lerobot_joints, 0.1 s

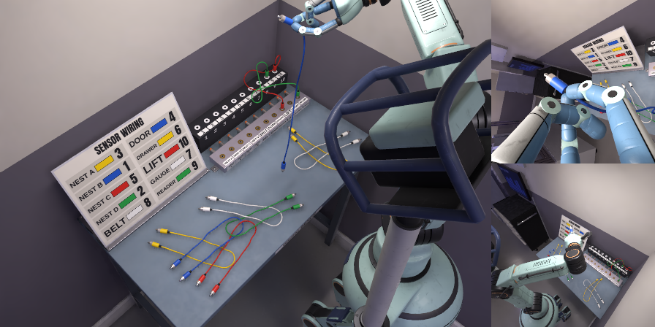R joints 39 -11 85 69 91 100, 415 -13 644, 59 68 -43, -29 -32 -90, 13, tips 0 27 101, 3 -3 139, -11 -2 143. Torso joints 287. Base. Camera -89 673 1240, 41 -43 -80, -72 -70 0
{"j1.pos": 38.8, "j2.pos": -10.5, "j3.pos": 85.4, "j4.pos": 68.7, "j5.pos": 91.4, "j6.pos": 100.3, "grip.pos": 9, "thumb_x.pos": 0.0, "thumb_y.pos": 27.4, "thumb_z.pos": 100.8, "index_x.pos": 3.3, "index_y.pos": -2.7, "index_z.pos": 138.9, "middle_x.pos": -11.4, "middle_y.pos": -1.6, "middle_z.pos": 143.3, "t1.pos": 286.8, "forward.pos": 0.0, "left.pos": 0.0, "turn_left.pos": 0.0}

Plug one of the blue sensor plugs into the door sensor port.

{"j1.pos": 38.8, "j2.pos": -10.5, "j3.pos": 85.3, "j4.pos": 68.7, "j5.pos": 91.3, "j6.pos": 100.3, "grip.pos": 11, "thumb_x.pos": 0.0, "thumb_y.pos": 27.5, "thumb_z.pos": 100.7, "index_x.pos": -13.8, "index_y.pos": -5.2, "index_z.pos": 126.8, "middle_x.pos": 4.8, "middle_y.pos": -4.1, "middle_z.pos": 134.5, "t1.pos": 286.8, "forward.pos": 0.0, "left.pos": 0.0, "turn_left.pos": 0.0}
